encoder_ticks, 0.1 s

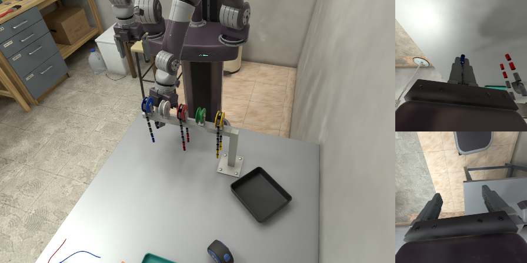R joints -4 -8 10 133 0 44 4, 294 -174 234, 0 0 -100, 0 100 0, 94. L joints -25 29 29 87 -3 12 5, 514 -20 100, 35 -15 -92, 40 92 0, 7. Torso joints 686. Camera 1099 275 742, -65 -17 -74, -21 98 -4
2005,1960,2165,3565,2048,2550,2091,94,1764,2373,2380,3039,2014,2190,2099,7,686

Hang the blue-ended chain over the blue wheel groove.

2005,1960,2165,3565,2048,2550,2091,94,1764,2372,2380,3040,2015,2191,2098,28,686
